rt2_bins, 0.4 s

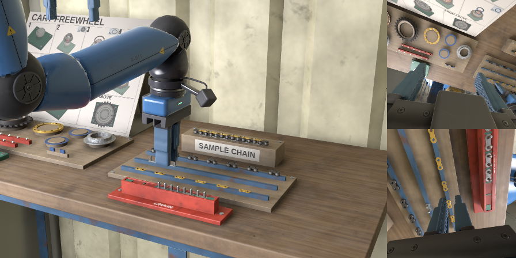R 440 -349 60, 1 3 -100, -98 17 0, 16. L 617 -67 293, 0 0 -100, 0 -100 0, 94. Base. Camera -433 -676 420, 91 29 -31, 30 -95 0

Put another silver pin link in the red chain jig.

0 170 138 120 122 129 125 212 128 128 128 128 128 128 0 128 128 128
